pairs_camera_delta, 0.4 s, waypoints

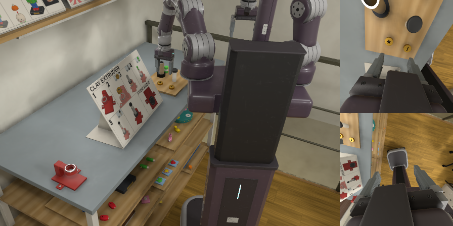R 331 -356 1432, -3 82 57, 100 5 -2, 94. L -31 -230 1707, -2 83 56, 92 23 -31, 66. Base. Camera 909, 3 -82 -57

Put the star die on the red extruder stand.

R: position x=+0 y=+0 z=+0 | L: position x=-24 y=+25 z=+57 rotation rx=+0.8 ry=+3.4 rz=+2.8 | base forward=+0 left=+0 turn_left=+0.0
